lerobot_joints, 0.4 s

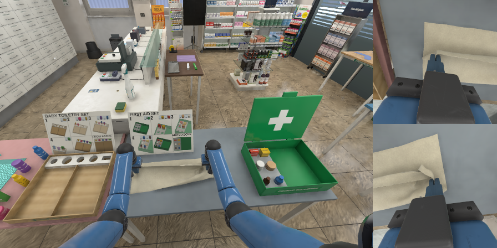R joints -4 23 72 0 -90 6, 591 -177 827, 8 0 -100, -2 -100 0, 2. L joints 4 24 71 1 -90 -6, 600 253 833, 8 -1 -100, -2 -100 1, 2. Torso joints 716. Base. Camera 113 -6 1647, 73 -6 -68, -8 -100 0
{"right_j1.pos": -4.4, "right_j2.pos": 22.9, "right_j3.pos": 71.7, "right_j4.pos": -0.2, "right_j5.pos": -90.1, "right_j6.pos": 5.6, "right_grip.pos": 2, "left_j1.pos": 4.4, "left_j2.pos": 24.4, "left_j3.pos": 70.7, "left_j4.pos": 0.8, "left_j5.pos": -90.3, "left_j6.pos": -5.6, "left_grip.pos": 2, "t1.pos": 715.9, "forward.pos": 0.0, "left.pos": 0.0, "turn_left.pos": 0.0}

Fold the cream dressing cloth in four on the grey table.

{"right_j1.pos": -4.6, "right_j2.pos": 27.9, "right_j3.pos": 61.2, "right_j4.pos": -0.3, "right_j5.pos": -84.1, "right_j6.pos": 5.9, "right_grip.pos": 0, "left_j1.pos": 4.4, "left_j2.pos": 30.0, "left_j3.pos": 57.8, "left_j4.pos": 0.3, "left_j5.pos": -82.8, "left_j6.pos": -5.6, "left_grip.pos": 0, "t1.pos": 715.9, "forward.pos": 0.0, "left.pos": 0.1, "turn_left.pos": 0.0}
